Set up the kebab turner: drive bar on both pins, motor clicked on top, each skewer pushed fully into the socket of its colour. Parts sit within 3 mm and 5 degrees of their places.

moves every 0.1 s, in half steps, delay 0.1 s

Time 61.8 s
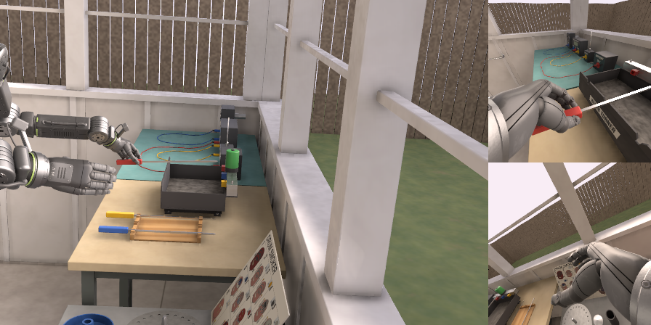C517 R438590516520534592598500478064t513501605i518578606m503578605r490578602l477579590e335586460 L420652739560580502505499400011t513473604i521450605m506449605r491464547l482465542e323610688

L494500637501500511500e558446553
L496504623501498513500e569450543
L500512591502498515500e567466528
L501514558502498515500
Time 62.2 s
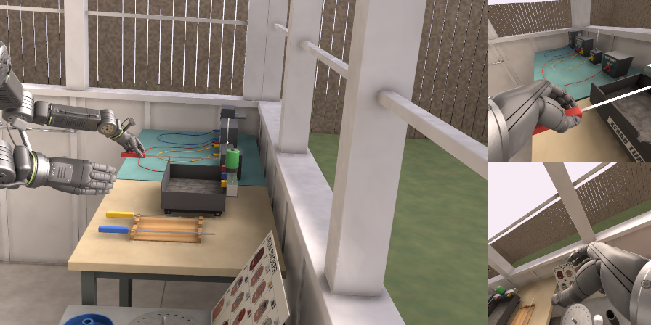C517 R438590516520534592598500478064t513501605i518578606m503578605r490578602l477579590e335586460 L420653760556583502505499400011t513473604i521450605m506449605r491464547l482465542e332601697

L501512527501500513500
hold
hold
Lt504474488i497512495
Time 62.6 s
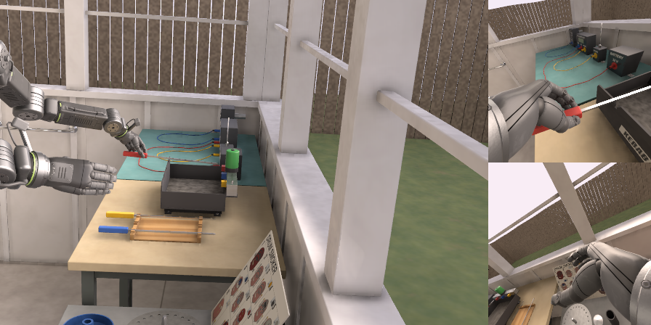C517 R438590516520534592598500478064t513501605i518578606m503578605r490578602l477579590e335586460 L420655766550587502505500400011t513473604i521450605m506449605r491464547l482465542e339598699

hold
hold
hold
hold
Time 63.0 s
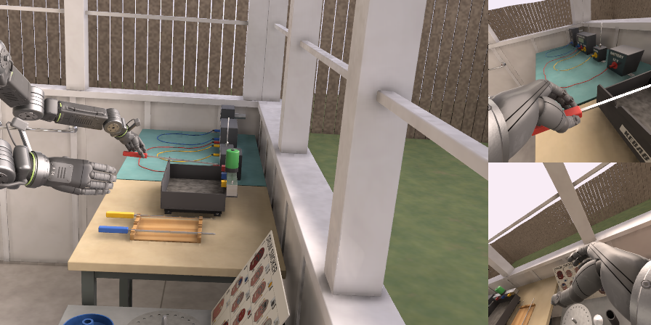C517 R438590516520534592598500478064t513501605i518578606m503578605r490578602l477579590e335586460 L420655766550587502505500400011t514473604i520449605m506449605r491464547l482465542e339598699

L499496496
hold
hold
hold
hold
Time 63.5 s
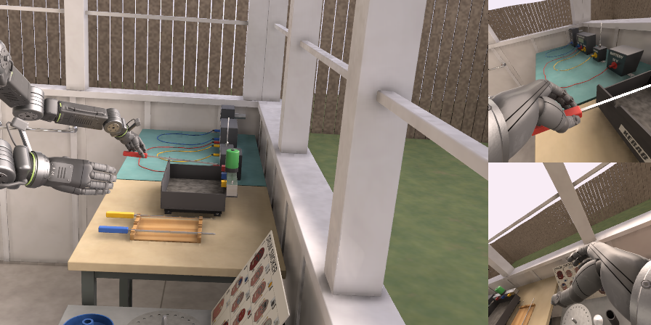C517 R438590516520534592598500478064t513501605i518578606m503578605r490578602l477579590e335586460 L420655765550587502505500400011t514473604i520449605m506449605r491464547l482465542e339598699

L499500498
L499504496498498499500
L501508496
L502510494496498499500
L503510495496498499500t503475489
L503510495
